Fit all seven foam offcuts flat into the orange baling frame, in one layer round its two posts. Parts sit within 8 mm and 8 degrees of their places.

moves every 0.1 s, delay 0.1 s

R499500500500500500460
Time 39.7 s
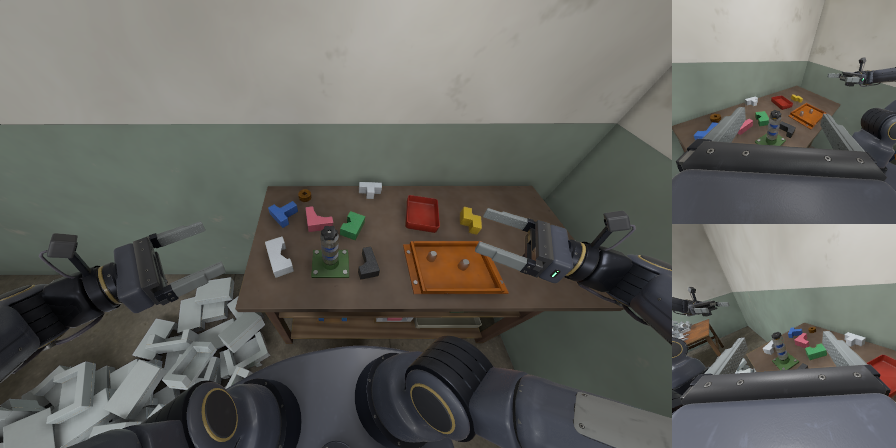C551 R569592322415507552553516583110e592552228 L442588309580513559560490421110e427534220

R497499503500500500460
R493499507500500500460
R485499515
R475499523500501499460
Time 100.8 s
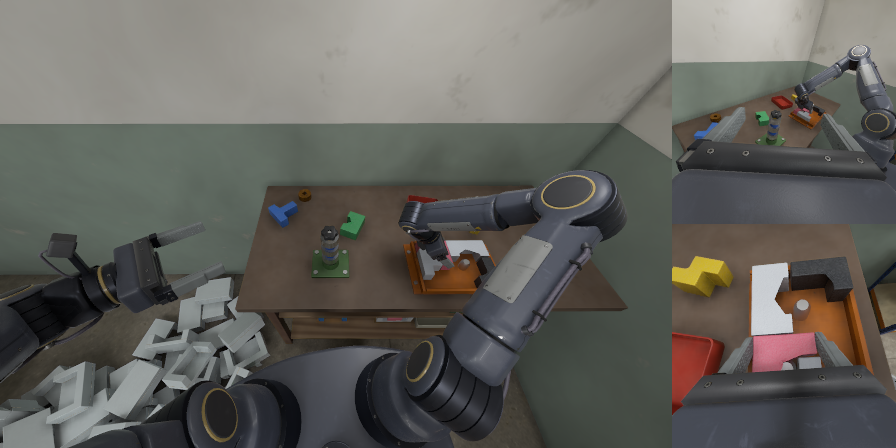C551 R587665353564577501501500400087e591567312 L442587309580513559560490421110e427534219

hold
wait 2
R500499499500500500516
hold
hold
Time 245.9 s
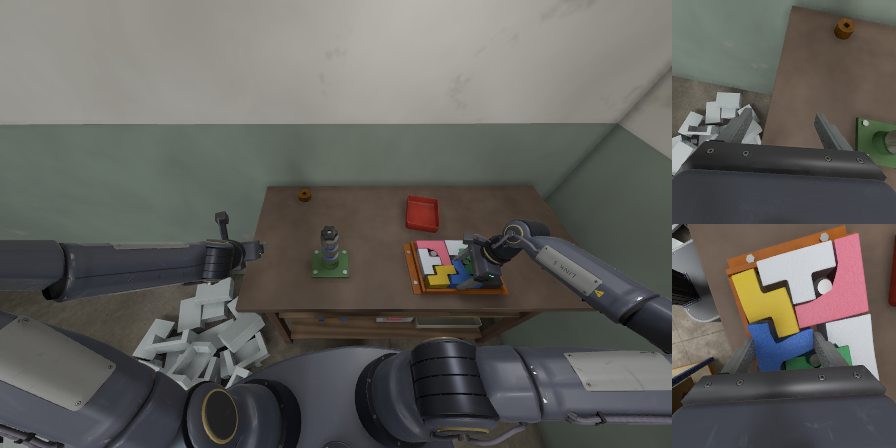C551 R591666336473596507516497599082e624587258 L432647348493577564599500512090e402545269

hold
hold
R499500498499499500522
R499500497499498500500
R500501496500497499500
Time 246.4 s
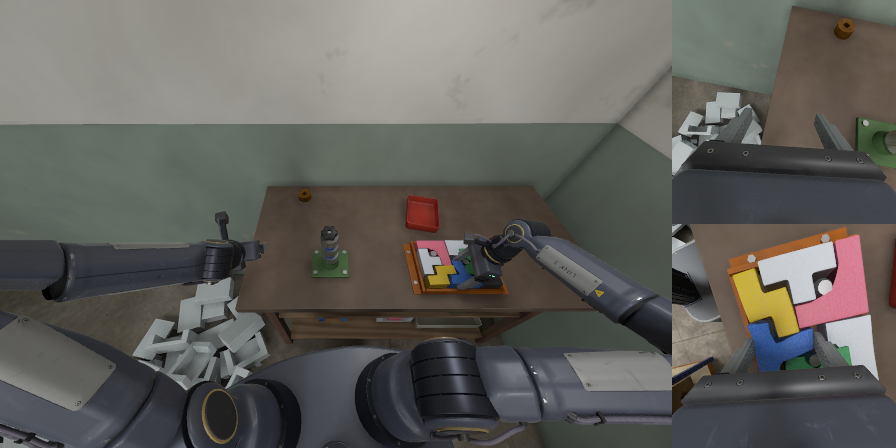C551 R591666336472596506515498599082e624588259 L432647348493577564599500512090e402545269

R500501496500496498500
R501500496499495498500
R502499497499494498500
R502499497500495498500
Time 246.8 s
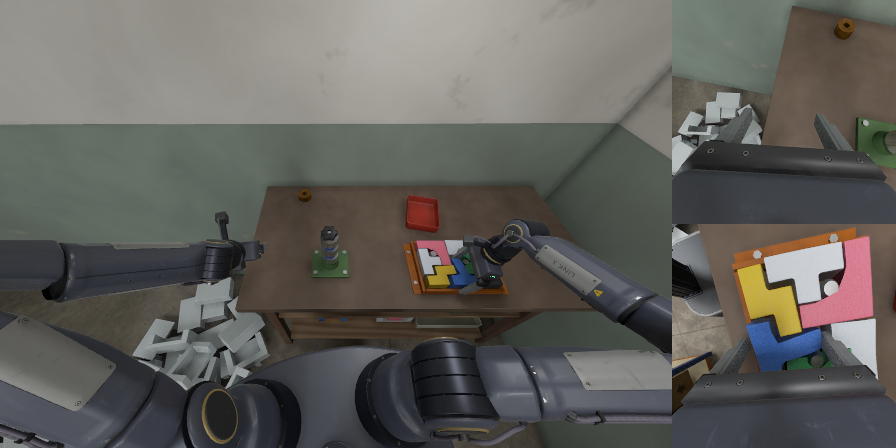C551 R591667335473596505509498600104e624588259 L432647348493577564599500512090e402545269

hold
R499499499500500500500
hold
hold
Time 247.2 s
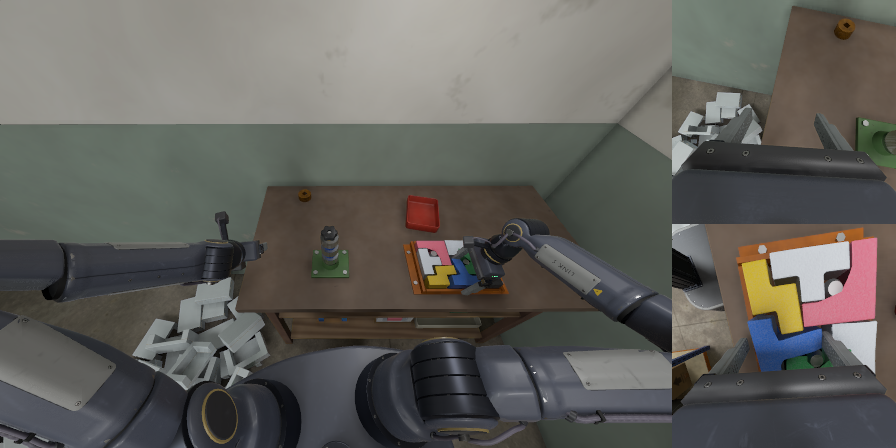C551 R592666334475597504505498600104e624588259 L432647347493577564599500512090e402545269

R500498499499499499500
R501495500499498498500
R501492500498498496500
R500489499498498494500
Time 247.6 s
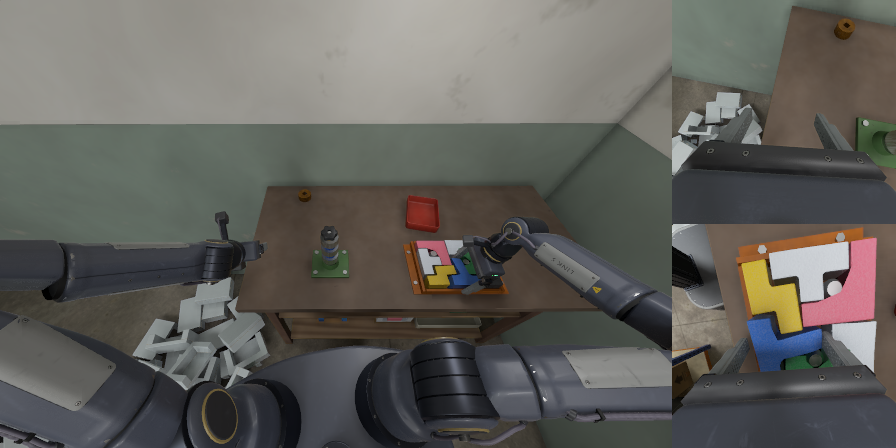C551 R592666335476597502504498600104e623587260 L432647347493577564599500512090e402545269

R500486499499498491500
R500483499499498489500
R500481498500498487500
R499480497500499487500e488476504
